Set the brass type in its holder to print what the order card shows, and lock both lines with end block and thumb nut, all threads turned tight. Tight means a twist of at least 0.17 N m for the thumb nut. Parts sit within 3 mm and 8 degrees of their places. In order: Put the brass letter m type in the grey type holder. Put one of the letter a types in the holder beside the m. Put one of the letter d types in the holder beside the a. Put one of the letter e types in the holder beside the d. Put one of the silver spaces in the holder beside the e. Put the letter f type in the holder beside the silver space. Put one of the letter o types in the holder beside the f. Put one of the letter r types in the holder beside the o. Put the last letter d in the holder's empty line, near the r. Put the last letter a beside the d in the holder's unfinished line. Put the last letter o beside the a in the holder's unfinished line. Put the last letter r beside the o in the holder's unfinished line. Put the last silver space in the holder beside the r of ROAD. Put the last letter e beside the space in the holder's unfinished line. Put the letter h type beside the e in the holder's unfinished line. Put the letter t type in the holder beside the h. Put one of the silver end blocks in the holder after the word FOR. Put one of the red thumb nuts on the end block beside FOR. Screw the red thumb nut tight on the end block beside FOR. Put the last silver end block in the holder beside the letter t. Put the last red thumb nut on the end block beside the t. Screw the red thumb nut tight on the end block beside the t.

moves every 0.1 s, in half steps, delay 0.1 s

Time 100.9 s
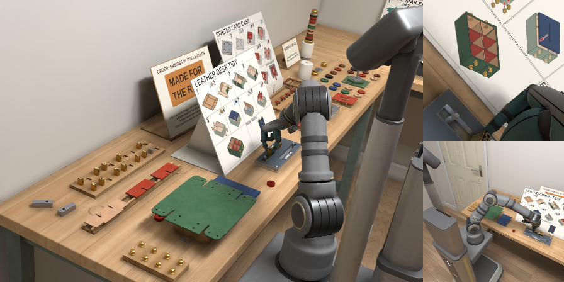C527 R573711660509600503414506551004t513527605i513548606m506538553e579634576

R504502501
hold
hold
hold
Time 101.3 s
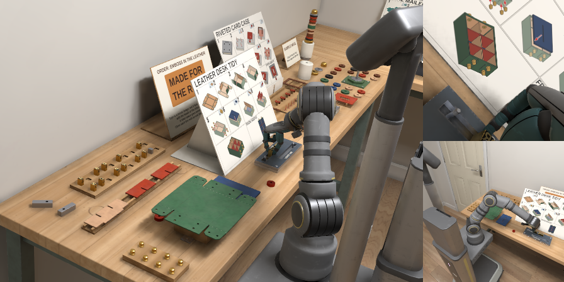C527 R574712660503600507414499551004t513527605i513548606m506538553e581634576

Rt500509497i501492497
R498498499t500503499i500497499
Rt500499500i500501500
Rt500498500i500501500
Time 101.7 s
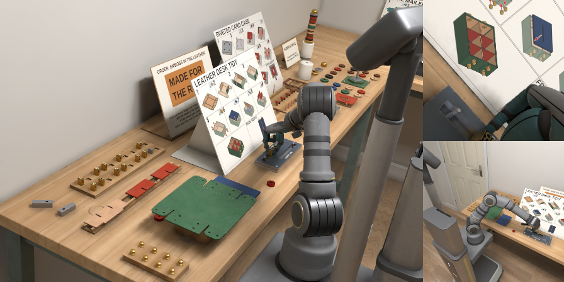C527 R574712660503600507414499551005t513526604i513549606m506538553e581634576

R499498502t500498500i500501500
R499498502t501498500i500502500
Rt500495500i499507500m500500501
R500498500t500495500i500507500m500500502
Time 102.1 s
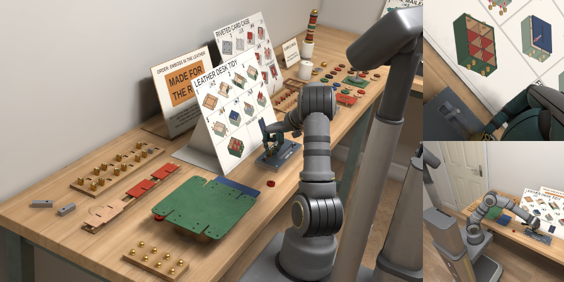C527 R574712660503600507414499551008t513524605i513551606m506538553e581634576

R500492500t500497500m500499506
R498482499m500499504
R494464492t500501500m499500505
R487452481m499500505
